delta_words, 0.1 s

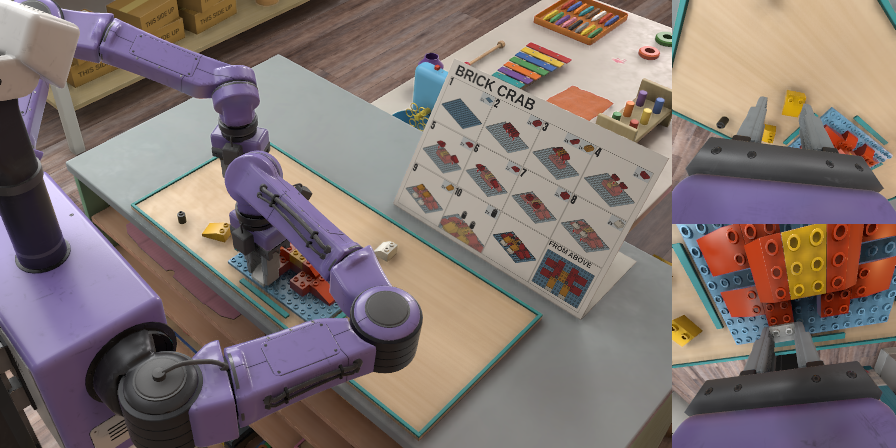R -126 966 912, 0 100 1, 73 1 -68, 30. L -171 935 1105, 1 100 0, 96 -1 -29, 46. Base. Camera 1004, 0 68 73, 100 0 0

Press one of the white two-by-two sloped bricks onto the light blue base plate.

R down 12 tipaway 0 close 30 L right 0 B500500500
